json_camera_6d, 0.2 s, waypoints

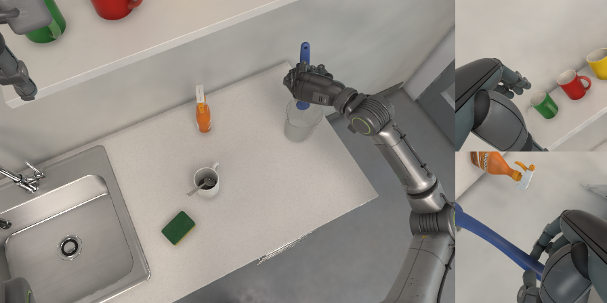R 209 -234 929, -7 -81 58, -99 13 7, 8, tips 21 37 127, 22 72 129, 8 54 75, -12 51 67, -26 50 61. L -216 -127 324, -10 8 99, 31 95 -4, 114, tips 18 13 147, 25 -124 148, 5 -124 149, -15 -125 145, -33 -123 122. Camera 1110, 0 -39 -92
{"right": {"position": [0.209, -0.234, 0.929], "rotation": [0.133, 0.572, 0.810, -0.989, 0.132, 0.069], "gripper": 0.008, "thumb": [0.021, 0.037, 0.127], "index": [0.022, 0.072, 0.129], "middle": [0.008, 0.054, 0.075], "ring": [-0.012, 0.051, 0.067], "little": [-0.026, 0.050, 0.061]}, "left": {"position": [-0.216, -0.127, 0.324], "rotation": [0.947, -0.299, 0.120, 0.305, 0.951, -0.043], "gripper": 0.114, "thumb": [0.018, 0.013, 0.147], "index": [0.025, -0.124, 0.148], "middle": [0.005, -0.124, 0.149], "ring": [-0.015, -0.125, 0.145], "little": [-0.033, -0.123, 0.122]}}

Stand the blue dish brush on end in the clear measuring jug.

{"right": {"position": [0.228, -0.236, 0.934], "rotation": [0.136, 0.574, 0.807, -0.990, 0.117, 0.084], "gripper": 0.000, "thumb": [0.023, 0.052, 0.121], "index": [0.024, 0.058, 0.121], "middle": [0.008, 0.052, 0.076], "ring": [-0.012, 0.051, 0.066], "little": [-0.025, 0.049, 0.062]}, "left": {"position": [-0.217, -0.127, 0.324], "rotation": [0.946, -0.302, 0.118, 0.310, 0.949, -0.057], "gripper": 0.114, "thumb": [0.018, 0.013, 0.147], "index": [0.025, -0.124, 0.148], "middle": [0.005, -0.124, 0.149], "ring": [-0.015, -0.125, 0.145], "little": [-0.033, -0.123, 0.122]}}
